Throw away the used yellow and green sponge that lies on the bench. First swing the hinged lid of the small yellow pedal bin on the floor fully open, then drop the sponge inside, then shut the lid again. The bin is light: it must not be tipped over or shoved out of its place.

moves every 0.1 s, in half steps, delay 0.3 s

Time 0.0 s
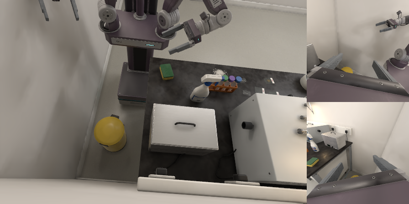C564 R407629409531542414414475457110e448593481 L524642396410539478478505597110e547595457

hold
R502504499
R504510495501498502500 L504500502501498497500
R514534485502496508500 L514500504501496495500
R527566475503492517500 L524500509503494489500
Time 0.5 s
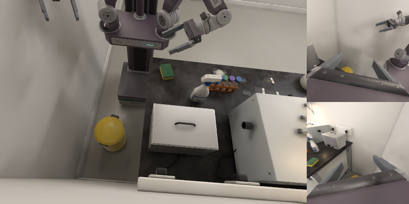C564 R407629409531542414414475457110e448593481 L524642396410539478478505597110e547595457

R535588469504488523500 L532502512504492486500
R535598469505484525475 L537502513503490485500
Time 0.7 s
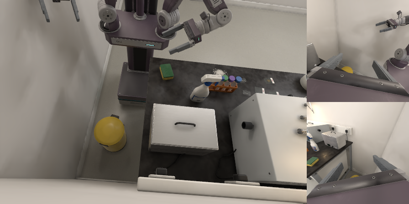C564 R408631408531542415414474456110e448593481 L524642396411540477477505597110e547595457

R532604471505480525500 L540502514504490484500
R528606473504478523500 L538502515504490484500
